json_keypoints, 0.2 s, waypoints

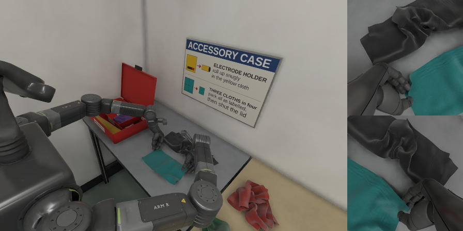R 546 -149 839, -54 19 -82, 84 6 -54, 8, tips 15 35 124, 21 57 124, 4 59 125, -13 58 122, -28 60 109. L 544 75 838, -55 -19 -82, -84 5 55, 13, tips 15 -33 124, 21 -61 125, 4 -60 125, -13 -60 122, -28 -62 109. Base. Camera 46 -470 1559, 64 54 -55, 67 -74 5
{"right": {"points": [611.1, -171.1, 937.4, 534.3, -149.7, 846.5, 558.0, -147.9, 831.3], "thumb": [14.9, 34.8, 123.8], "index": [21.2, 57.4, 124.4], "middle": [3.9, 58.8, 125.1], "ring": [-12.8, 57.8, 121.8], "little": [-28.0, 59.6, 109.2]}, "left": {"points": [610.0, 97.3, 936.1, 530.9, 75.6, 847.0, 558.1, 73.8, 829.3], "thumb": [15.1, -32.9, 124.2], "index": [20.9, -60.6, 125.2], "middle": [4.0, -60.3, 125.3], "ring": [-12.6, -60.2, 121.5], "little": [-28.0, -62.2, 109.5]}, "base": [0.0, 0.0, 0.000]}

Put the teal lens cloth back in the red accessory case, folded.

{"right": {"points": [611.0, -170.6, 939.1, 528.9, -149.6, 851.7, 563.2, -147.0, 829.6], "thumb": [14.9, 26.8, 124.8], "index": [21.2, 66.3, 125.4], "middle": [3.9, 66.8, 125.1], "ring": [-12.8, 66.8, 121.8], "little": [-28.0, 67.6, 109.2]}, "left": {"points": [609.9, 97.7, 938.0, 525.9, 76.4, 852.0, 562.9, 74.0, 827.9], "thumb": [15.1, -24.9, 124.2], "index": [20.9, -68.6, 125.2], "middle": [4.0, -68.3, 125.3], "ring": [-12.6, -69.2, 121.5], "little": [-27.0, -70.2, 109.5]}, "base": [-0.2, 0.0, 0.000]}
